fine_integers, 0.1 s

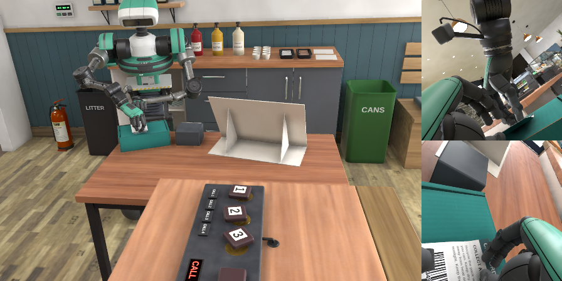R 633 -28 90, 1 1 -100, 53 85 2, 8, tips 15 36 123, 23 59 124, 6 60 124, -9 41 65, -22 40 59. L 532 -37 107, 86 13 -50, -49 -6 -87, 16, tips 15 -31 124, 24 -62 125, 6 -62 125, -10 -40 66, -21 -39 60. Base. Camera 2357 170 814, -90 8 -43, 11 99 -5
63308,-2833,9039,8703,30111,241,804,1533,3626,12288,2279,5868,12412,577,5993,12400,-949,4059,6514,-2152,3955,5878,53234,-3713,10707,-16647,14508,-8342,1575,1509,-3140,12440,2390,-6215,12524,606,-6216,12529,-965,-4007,6569,-2095,-3884,5951,0,0,0

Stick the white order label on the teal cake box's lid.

63299,-2998,7716,8734,30174,97,1459,1547,3312,12409,2317,6229,12522,596,6173,12512,-950,4062,6530,-2105,3959,5798,51705,-1250,11469,-16672,14525,-8310,1634,1504,-3060,12438,2389,-6222,12523,603,-6224,12526,-970,-4014,6566,-2068,-3875,5954,1,-11,-1
